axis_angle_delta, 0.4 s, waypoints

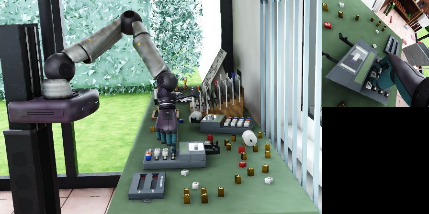R 488 -37 49, -3 15 -99, 18 -97 -15, 9, tips 15 29 124, 18 60 126, 7 45 63, -10 43 56, -22 42 51. Base. Camera 829 -1435 501, -25 94 -21, 97 25 -5

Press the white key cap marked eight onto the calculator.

position: -0.1 0.4 1.8; rotation: -0.98 -0.19 0.05 8.5; gripper: 1.6; thumb: 0.0 -0.7 0.1; index: 0.0 0.0 0.0; middle: 0.0 0.0 0.0; ring: 0.0 0.0 0.0; little: 0.0 0.0 0.0
base: 0.0 0.0 0.0
